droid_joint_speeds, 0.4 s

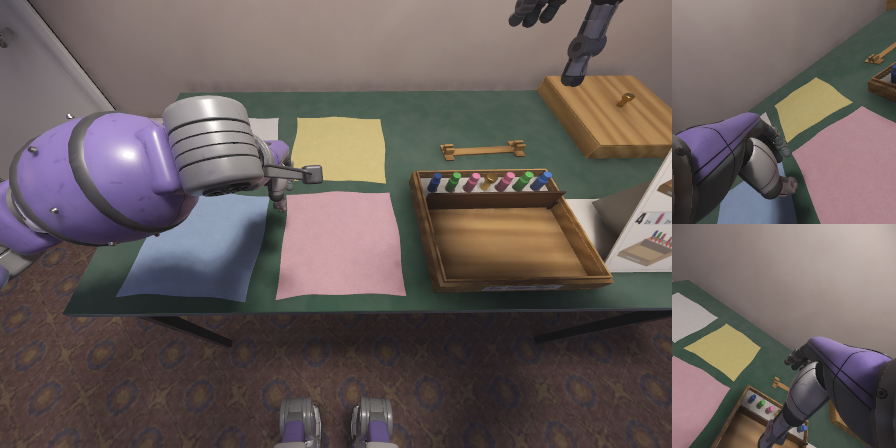R joints 110 55 -42 125 -105 110 -123, 447 -209 1175, 1 1 -100, 100 0 1, 96, tips 15 -12 123, 21 106 124, 4 106 125, -13 107 122. L joints 83 41 -66 135 34 -102 77, 436 91 942, 0 0 -100, -100 -2 0, 29, tips 14 -25 124, 24 -69 125, 6 -69 125, -10 -40 66. Torso joints 427. Base. Head 0 58. Camera 157 0 1295, 53 0 -85, 0 -100 0

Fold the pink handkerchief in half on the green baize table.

[0.00, 0.00, 0.00, 0.00, 0.00, 0.00, 0.00, 0.00, 0.000, 0.000, 0.000, 0.000, 0.000, 0.000, 0.000, 0.000, 0.000, 0.000, 0.000, 0.000, 0.00, 0.00, 0.00, 0.00, 0.00, 0.00, 0.00, 0.04, 0.002, 0.085, -0.002, -0.007, -0.091, -0.002, -0.005, -0.074, 0.005, -0.007, -0.121, 0.142, 0.000, 0.000, 0.000, 0.000, 0.00, 0.00]
